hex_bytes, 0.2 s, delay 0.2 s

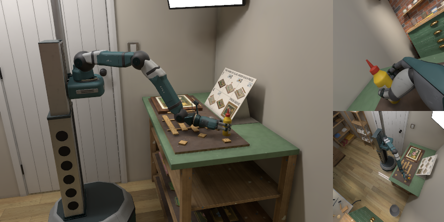R 300 490 1209, 92 24 32, 33 0 -95, 35, tips 15 20 124, 21 70 125, 4 71 125. Base. Camera 562, 0 32 95, 100 1 0

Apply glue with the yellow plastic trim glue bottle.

94A7BE7A28207DE7CAC9C800800800800800800800800800800800800
